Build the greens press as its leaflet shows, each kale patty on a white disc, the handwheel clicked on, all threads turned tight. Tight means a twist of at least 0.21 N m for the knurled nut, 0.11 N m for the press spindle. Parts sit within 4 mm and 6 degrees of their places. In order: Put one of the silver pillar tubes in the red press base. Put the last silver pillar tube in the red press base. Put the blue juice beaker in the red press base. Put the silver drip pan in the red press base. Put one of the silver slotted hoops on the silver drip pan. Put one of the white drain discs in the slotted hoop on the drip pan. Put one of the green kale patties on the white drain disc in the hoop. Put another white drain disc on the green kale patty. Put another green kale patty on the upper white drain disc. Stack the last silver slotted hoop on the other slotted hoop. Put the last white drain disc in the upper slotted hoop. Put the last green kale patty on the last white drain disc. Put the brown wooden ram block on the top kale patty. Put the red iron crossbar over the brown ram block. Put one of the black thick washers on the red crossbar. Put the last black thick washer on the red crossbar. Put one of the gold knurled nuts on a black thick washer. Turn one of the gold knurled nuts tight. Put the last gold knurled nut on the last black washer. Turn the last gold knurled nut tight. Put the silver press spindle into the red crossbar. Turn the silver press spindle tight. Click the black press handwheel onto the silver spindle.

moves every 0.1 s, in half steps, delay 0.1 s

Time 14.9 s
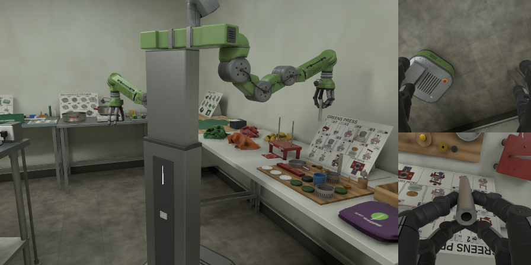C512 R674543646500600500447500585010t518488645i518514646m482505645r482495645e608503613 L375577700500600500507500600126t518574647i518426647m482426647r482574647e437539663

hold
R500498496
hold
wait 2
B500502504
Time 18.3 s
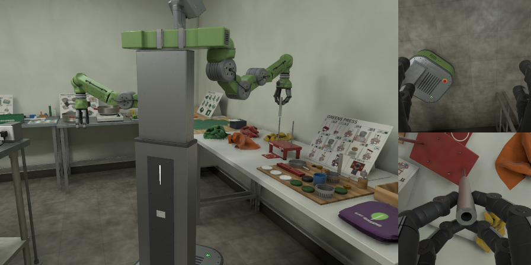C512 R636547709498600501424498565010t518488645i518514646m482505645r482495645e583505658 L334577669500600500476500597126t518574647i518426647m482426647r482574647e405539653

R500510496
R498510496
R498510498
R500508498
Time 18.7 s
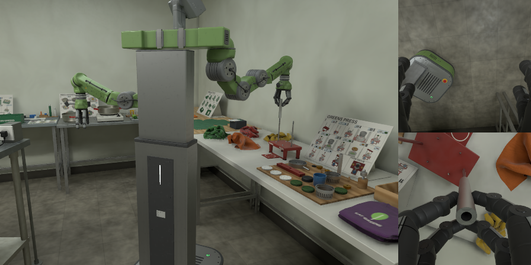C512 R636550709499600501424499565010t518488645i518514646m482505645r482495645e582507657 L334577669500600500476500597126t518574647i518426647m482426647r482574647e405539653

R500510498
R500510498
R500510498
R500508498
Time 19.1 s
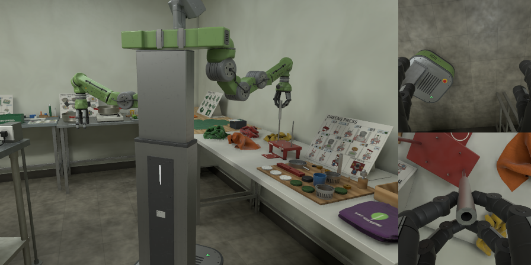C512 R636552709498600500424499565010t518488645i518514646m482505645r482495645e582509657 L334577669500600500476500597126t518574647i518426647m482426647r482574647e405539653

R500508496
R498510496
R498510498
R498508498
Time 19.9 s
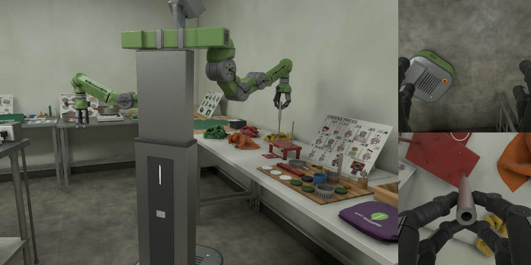C512 R636554709498600500424499565010t518488645i518514646m482505645r482495645e582511657 L334577669500600500476500597126t518574647i518426647m482426647r482574647e405539653

hold
hold
R498496496502500498500
R500492498
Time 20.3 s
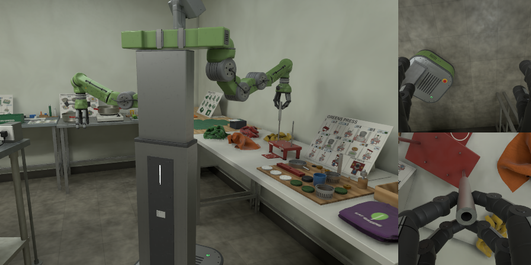C512 R636554709499600501424499565010t518488645i518514646m482505645r482495645e582511657 L334577669500600500476500597126t518574647i518426647m482426647r482574647e405539653

hold
R500494498
R498498496
hold
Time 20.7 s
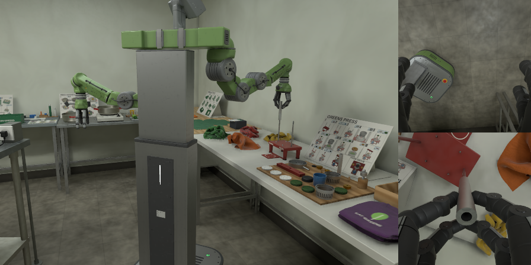C512 R636553709499600501424499565010t518488645i518514646m482505645r482495645e582511657 L334577669500600500476500597126t518574647i518426647m482426647r482574647e405539653

hold
hold
R500500498
R500504498
R500508498
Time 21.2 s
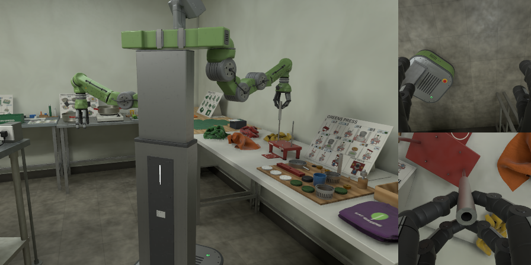C512 R635553709499600501424499565010t518488645i518514646m482505645r482495645e582511657 L334577669500600500476500597126t518574647i518426647m482426647r482574647e405539653

R500510496
R500506496
hold
hold
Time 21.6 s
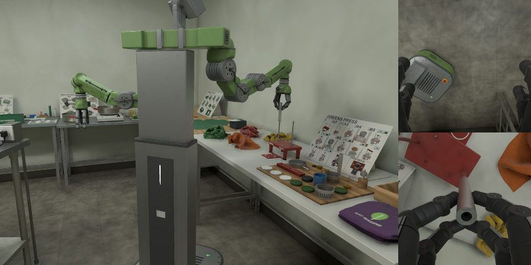C512 R636555709499600501424499565010t518488645i518514646m482505645r482495645e582513657 L334577669500600500476500597126t518574647i518426647m482426647r482574647e405539653

R500514498
R500534498
R500560498
R500576498
R500592496
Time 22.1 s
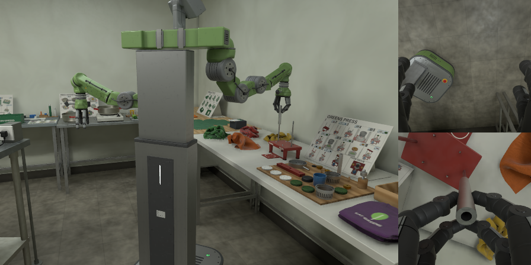C512 R636561709499600501424499565010t518488645i518514646m482505645r482495645e582518657 L334577669500600500476500597126t518574647i518426647m482426647r482574647e405539653

R500596498500500500500
R498588496
R498570496
R498546496
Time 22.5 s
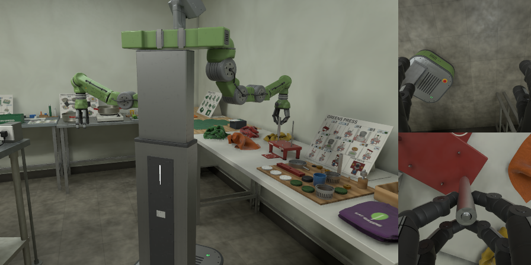C512 R636580709499600501424499565010t518488645i518514646m482505645r482495645e581530656 L334577669500600500476500597126t518574647i518426647m482426647r482574647e405539653

R498528496
R498512496
hold
hold
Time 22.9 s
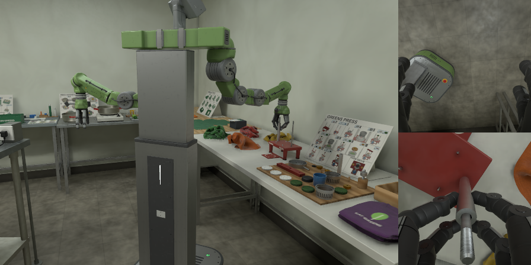C512 R636588709499600501424499565010t518488645i518514646m482505645r482495645e580533655 L334577669500600500476500597126t518574647i518426647m482426647r482574647e405539653

Rt500515493i500477489m500479488r500521488
R500498498t500501500i500499500m500499500r500501500
R500496498t500499500i500501500m500501500r500499500
R500494496t500499500i500501500m500501500r500499500
R500490496t500498499i500501499m500501499r500499499
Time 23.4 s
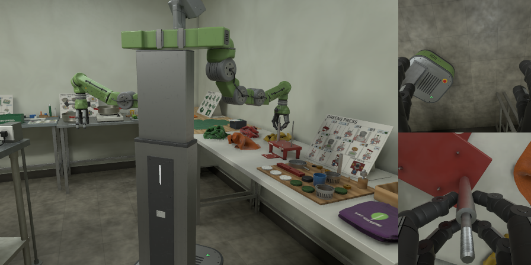C512 R636587709499600501424499565014t518486646i518516647m482507646r482493646e580533656 L334577669500600500476500597126t518574647i518426647m482426647r482574647e405539653

R500484498t500498499i500502499m500502499r500498499
R500470498t500490500i500508500m500513500r500487500
R498454498t500486501i500513500m500518501r500482501
R500432498t500490501i500510500m500517501r500483501
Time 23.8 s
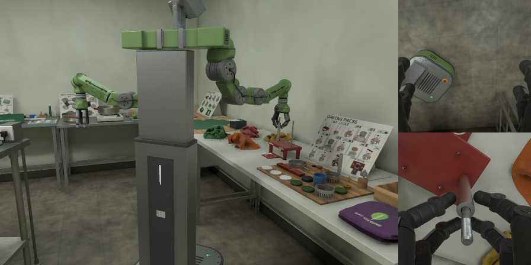C512 R636583708499600501424499565024t518480646i518521646m482513645r482487645e580532655 L334577669500600500476500597126t518574647i518426647m482426647r482574647e405539653

R502418496i500504500
R506416483500504500500
R510428467500508500500
R521452439500512500500
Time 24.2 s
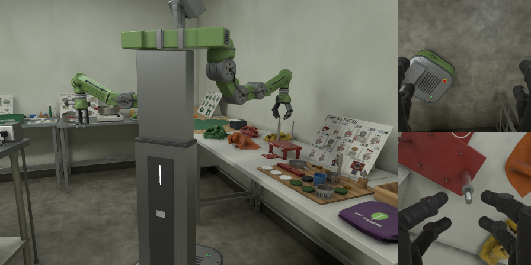C512 R636567707500600501425499566038t518473646i518527646m482526646r482474646e581524656 L334577669500600500476500597126t518574647i518426647m482426647r482574647e405539653

R532476414498518502500
R541492388498524502500e509496442 Le500502500
R546498378498528500500
R545500372498530500500
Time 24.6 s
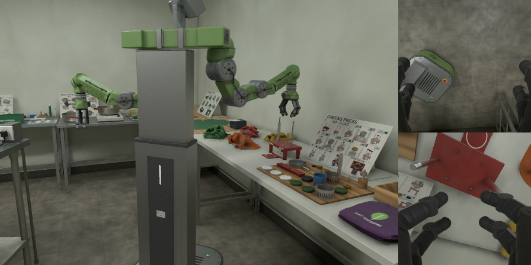C512 R643563688499600501435499576038t518473646i518527646m482527646r482474646e583522647 L334577669500600500476500597126t518574647i518426647m482426647r482574647e405539653

R545502372498532500500
R545506374500532500500
R545516376500530500500
R543530376498530500500
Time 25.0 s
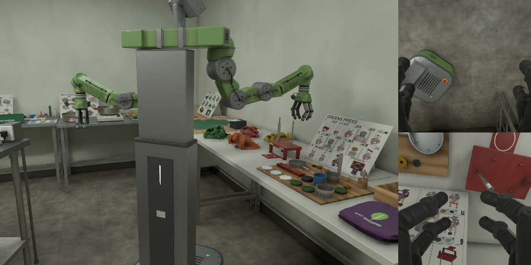C512 R653564662500600501453499588038t518473646i518527646m482526646r482474646e586524634 L334577669500600500476500597126t518574647i518426647m482426647r482574647e405539653

R546536378498530500500
R544540378498530500500
R544538378498530498500
R544538378498530498500
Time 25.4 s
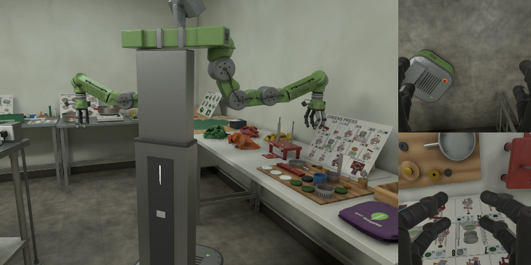C512 R663571637499600501473499596038t518473646i518527646m482527646r482474646e590528622 L334577669500600500476500597126t518574647i518426647m482426647r482574647e405539653

R542538378500528498500
R542538378500528498500
R542538382500528498500
R541534390498524498500
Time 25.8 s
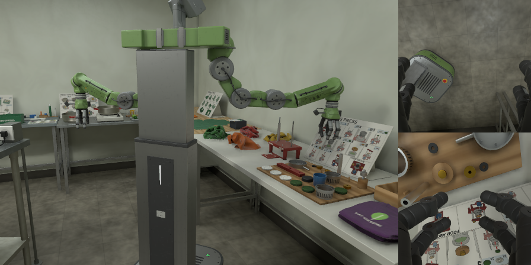C512 R672580612499600501494499600038t518473646i518527646m482527646r482474646e596532611 L334577669500600500476500597126t518574647i518426647m482426647r482574647e405539653

R536530399498522498500
R530524418500518498500e523474461 Le500502500
R522520435500514498500
R515512456500508498500
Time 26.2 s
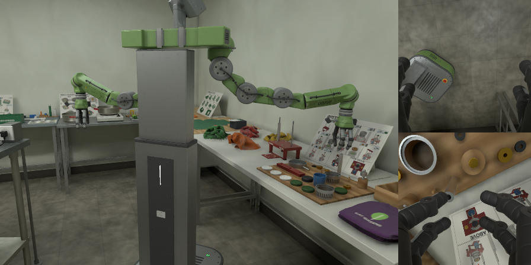C512 R680586593499600501509499600038t518473646i518527646m482527646r482473646e603528601 L334577669500600500476500597126t518574647i518426647m482426647r482574647e405539653

R509508473500506498500
R505502489
hold
hold
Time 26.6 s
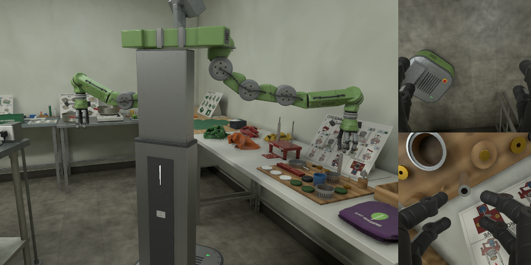C512 R682588588500600501513499599038t518473646i518527646m482527646r482473646e605525597 L334577669500600500476500597126t518574647i518426647m482426647r482574647e405540653

R498498500
hold
hold
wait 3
R496524500498500500500t500505500i500496500m500496500r500504500
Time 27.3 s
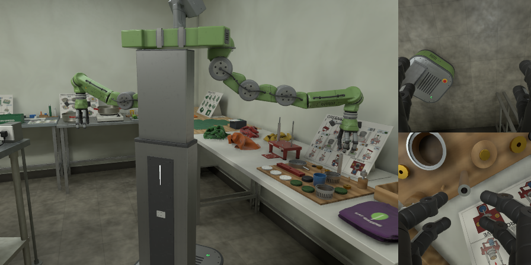C512 R682588588500600500512500599038t518473646i518527646m482527646r482473646e605525598 L334577669500600500476500597126t518574647i518426647m482426647r482574647e405540653

R496550500
R496568500i500496500
R500564500t500505500i500496500m500496500r500504500
R498548500i500496500m500496500r500504500
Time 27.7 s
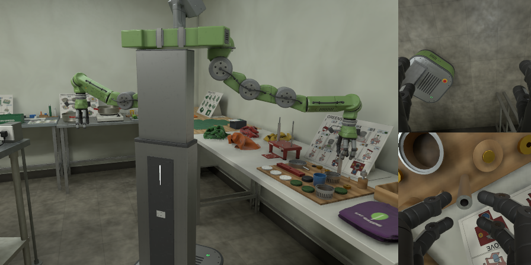C512 R681598588499600500512500599029t518478646i518523646m482523646r482477646e605527598 L334577669500600500476500597126t518574647i518426647m482426647r482574647e405540653

R498526500t500504500i500496500
R498510500t500504500i500496500m500496500r500504500
Rt500504500i500496500m500496500r500504500
Rt500504500i500496500
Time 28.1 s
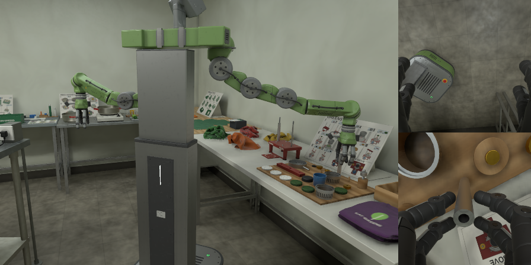C512 R681604588500600500512500599020t518483646i518519646m482519646r482481646e606528598 L334577669500600500476500597126t518574647i518426647m482426647r482574647e405540653

Rt500504500i500496500m500496500r500504500
Rt500504500i500496500m500496500r500504500
Rt500499500i500501500
Rt500499500i500501500m500496501r500504501
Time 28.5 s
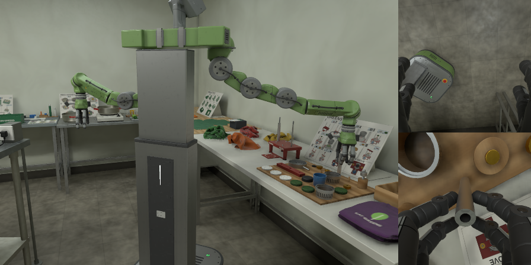C512 R681604588500600500512500599014t518486647i518516647m482514646r482486646e606528598 L334577669500600500476500597126t518574647i518426647m482426647r482574647e405540653

Rm500496501r500504501
Rm500496500r500504500
Rm500494500r500506500
Rm500494500r500506500
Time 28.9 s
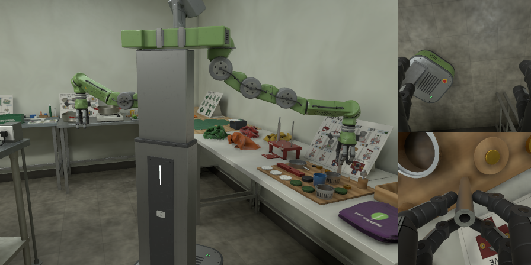C512 R681604588500600500512500599016t518485647i518517647m482510647r482490647e606528598 L334577669500600500476500597126t518574647i518426647m482426647r482574647e405540653

Rm500495500r500505500
Rt500508498i500490497m500491496r500509496
Rt500520491i500473487m500476485r500524485
Rt500529484i500460476m500463472r500537472
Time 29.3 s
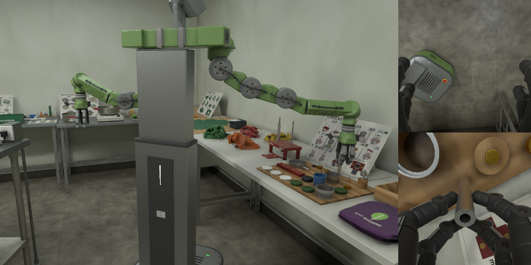C512 R681604588500600500512500599013t518487647i518515646m482506647r482494647e606528598 L334577669500600500476500597126t518574647i518426647m482426647r482574647e405540653

Rt500530482i500458473m500461470r500539470
hold
R498494500
R498484500
R498472500
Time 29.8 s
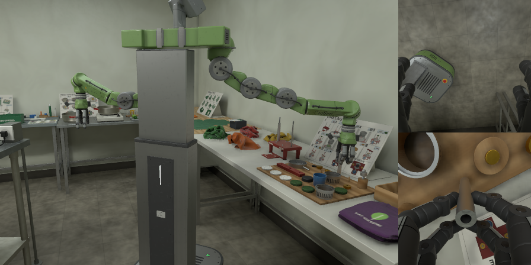C512 R681604588500600500512500599010t518488646i518514646m482505645r482495645e606528598 L334577669500600500476500597126t518574647i518426647m482426647r482574647e405540653

R496450502
R493430511500498500500
R484424536500492500500
R472426566500486500500
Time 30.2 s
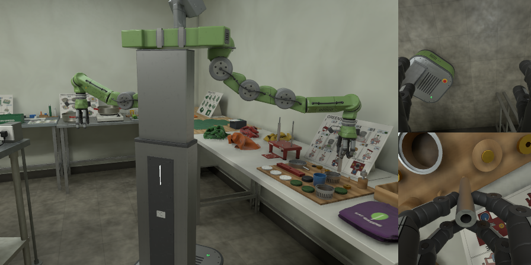C512 R681595589500600500512500599010t518488646i518514646m482505645r482495645e604529598 L334577669500600500476500597126t518574647i518426647m482426647r482574647e405540653

R461432593500480500500
R457432608500476502500
R454436614500472502500
R454434616500472502500
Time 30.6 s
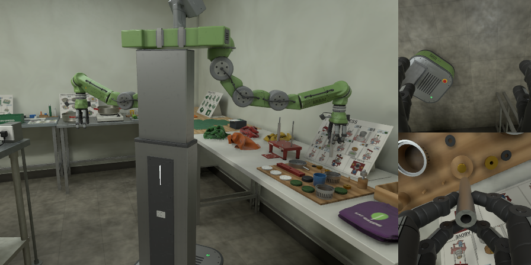C512 R674581605501600499499501600010t518488646i518514646m482505645r482495645e598532607 L334577669500600500476500597126t518574647i518426647m482426647r482574647e405540653

R452436615500472502500
R454434614500472502500
R454436614500470502500
R454434616500470502500
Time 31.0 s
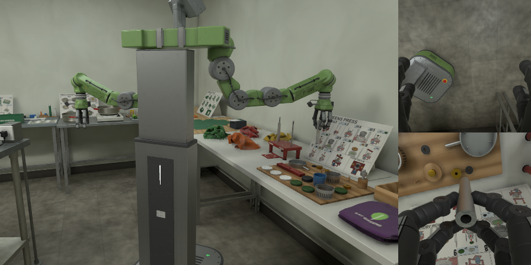C512 R665567628501600499480501598010t518488646i518514646m482505645r482495645e591528617 L334577669500600500476500597126t518574647i518426647m482426647r482574647e405540653

R454436616500470502500
R454436614500470502500
R457440606502472502500
R461446593502474502500
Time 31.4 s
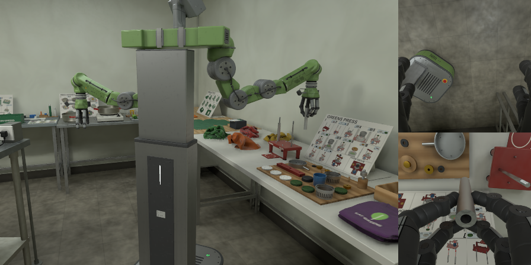C512 R655554652501600499460501591010t518488646i518514646m482505645r482495645e587518628 L334577669500600500476500597126t518574647i518426647m482426647r482574647e405540653

R467460579500478502500
R472474564500482502500
R479486545502488500500
R487494528502492500500
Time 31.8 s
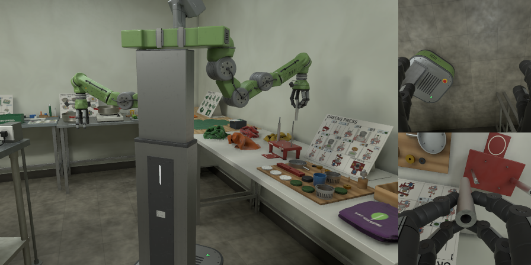C512 R648546670500600499445501584010t518488646i518514646m482505645r482495645e584510636 L334577669500600500476500597126t518574647i518426647m482426647r482574647e405540653

R494498513
hold
hold
hold
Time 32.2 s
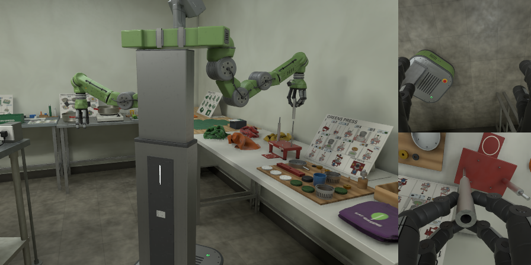C512 R647545674500600500442500582010t518488646i518514646m482505645r482495645e584510638 L334577669500600500476500597126t518574647i518426647m482426647r482574647e405540653

hold
hold
R500498496
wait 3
R500500498
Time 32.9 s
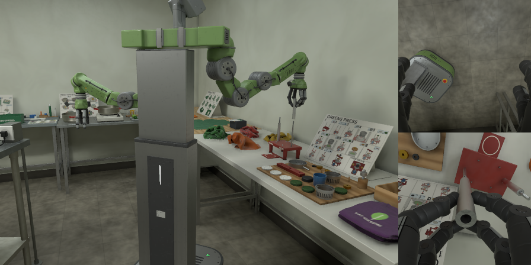C512 R647545673500600500442500582010t518488646i518514646m482505645r482495645e584510638 L334577669500600500476500597126t518574647i518426647m482426647r482574647e405540653

R500506498
R500508498
R498510498
R498510498
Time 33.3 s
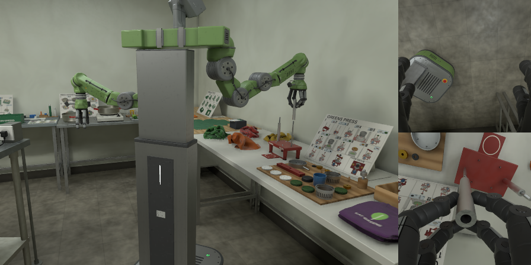C512 R647547673500600500442500582010t518488646i518514646m482505645r482495645e584511638 L334577669500600500476500597126t518574647i518426647m482426647r482574647e405540653

R498510498
R500510498
R500510498
R500510498
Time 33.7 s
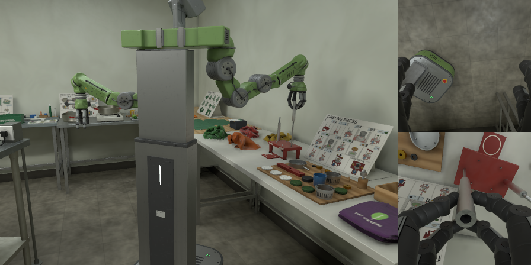C512 R647549673500600500442500582010t518488646i518514646m482505645r482495645e584513638 L334577669500600500476500597126t518574647i518426647m482426647r482574647e405540653

R500510498
R498510498
R498510498
R500508498
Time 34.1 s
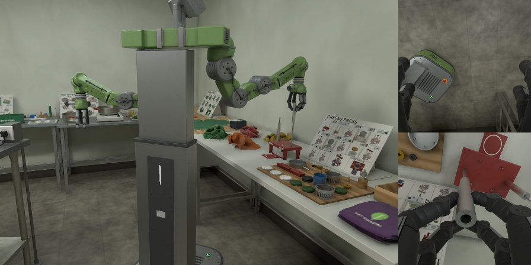C512 R647552674500600500442500582010t518488646i518514646m482505645r482495645e584515638 L334577669500600500476500597126t518574647i518426647m482426647r482574647e405540653

R500510498
R498510498
R498510498
R500508498
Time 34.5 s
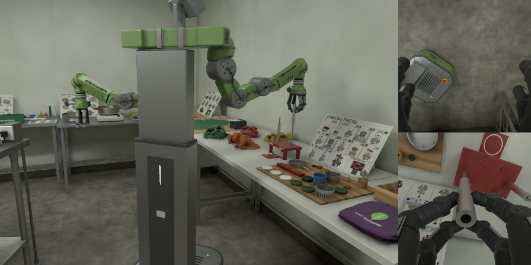C512 R647554674500600500442500582010t518488646i518514646m482505645r482495645e583518638 L334577669500600500476500597126t518574647i518426647m482426647r482574647e405540653

hold
hold
hold
R498512496
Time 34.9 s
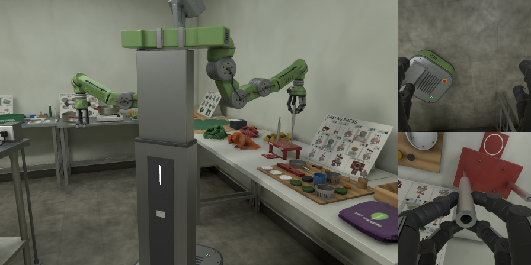C512 R647555674500600500442500582010t518488646i518514646m482505645r482495645e583519638 L334577669500600500476500597126t518574647i518426647m482426647r482574647e405540653

R498532496
R498558498
R500578498
R500592498
